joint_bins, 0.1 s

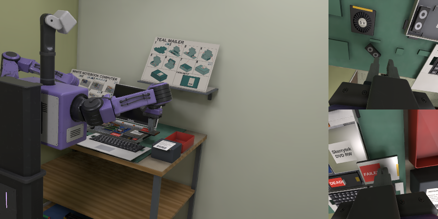R joints 120 50 54 94 -44 -92 63, 538 -282 909, 0 0 -100, 1 -100 0, 2. L joints 125 52 58 128 -46 -91 95, 379 169 910, -5 0 -100, 1 -100 0, 22. Torso joints 682. Base. Camera -1002 -1055 1486, 88 40 -26, 44 -89 10

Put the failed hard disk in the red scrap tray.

127 133 128 120 129 124 118 1 128 128 128 128 128 128 128 60 128 128 128 128
